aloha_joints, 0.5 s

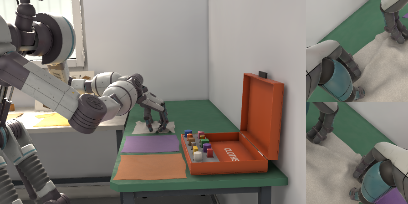R joints 75 -16 -91 86 18 -81 65, 444 479 21, 0 0 -100, 81 58 0, 25, tips 22 36 153, 30 83 155, 6 81 155. L joints -20 38 43 120 49 -60 8, 379 633 21, 0 0 -100, -96 -27 0, 26, tips 21 -34 153, 30 -82 155, 6 -80 154. Torso joints 469. Camera 1138 -1027 461, -42 89 -18, 91 42 -4
[-0.352, 0.670, 0.757, 2.099, 0.861, -1.039, 0.134, 0.22, 0.021, -0.034, 0.153, 0.030, -0.082, 0.155, 0.006, -0.080, 0.154, 1.312, -0.280, -1.583, 1.508, 0.317, -1.413, 1.140, 0.21, 0.022, 0.036, 0.153, 0.030, 0.083, 0.155, 0.006, 0.081, 0.155, 0.469]

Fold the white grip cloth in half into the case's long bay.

[-0.351, 0.670, 0.754, 2.096, 0.862, -1.037, 0.132, 0.09, 0.021, -0.044, 0.153, 0.030, -0.078, 0.155, 0.006, -0.071, 0.154, 1.311, -0.281, -1.585, 1.503, 0.321, -1.413, 1.136, 0.09, 0.022, 0.046, 0.153, 0.030, 0.082, 0.154, 0.006, 0.070, 0.154, 0.468]
